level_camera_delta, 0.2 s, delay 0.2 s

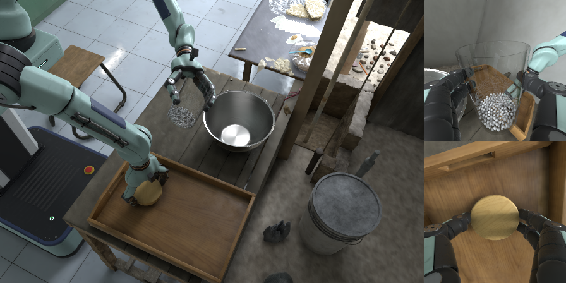R -184 1053 515, -1 100 0, 66 0 75, 90, tips 0 -59 177, 15 54 178, -15 55 178. L -35 847 729, 16 13 -98, -88 -42 -21, 88, tips 0 57 176, 15 -53 178, -15 -54 178. Camera 1096, 3 83 56, 100 -3 0

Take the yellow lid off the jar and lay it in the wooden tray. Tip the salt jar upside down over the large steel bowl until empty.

R499508500500500499485t500528497i500477498m500477498 L552501485495487525485t500475497i500524497m500523498
